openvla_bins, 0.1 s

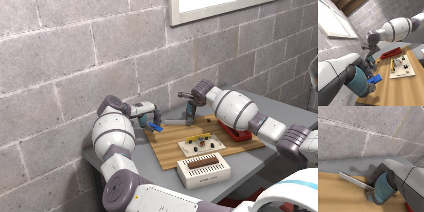R 155 71 1534, -14 88 46, 10 -45 89, 27, tips 21 34 153, 30 82 155, 5 82 155. L -22 88 1331, 36 68 64, -63 68 -37, 15, tips 21 -40 152, 28 -76 154, 5 -76 155. Camera 1645, -7 -89 -45

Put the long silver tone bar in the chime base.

128 128 128 128 128 128 42 128 130 128 128 126 128 128 126 128 128 128 128 128 128 128 2 128 128 128 128 128 128 128 128 128
